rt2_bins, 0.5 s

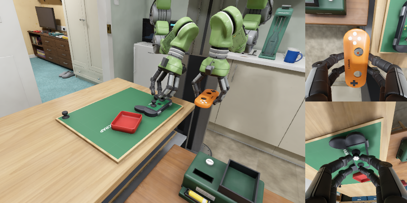R 421 -35 64, 38 -16 -91, 38 93 0, 18, tips 18 -16 147, 18 17 146, -18 17 147, -18 -17 146. L 367 138 79, 0 0 -100, -13 -99 0, 49, tips 18 32 146, 18 -33 146, -18 -33 146, -18 33 146. Base. Camera 970 197 346, -80 -38 -47, -46 89 6

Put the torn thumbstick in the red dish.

0 132 127 141 128 128 126 255 128 140 123 128 114 121 128 110 120 128 140 121 128 128 128 128 128 128 186 128 128 128 128 128 128 128 128 128 128 128 128 128 128 128
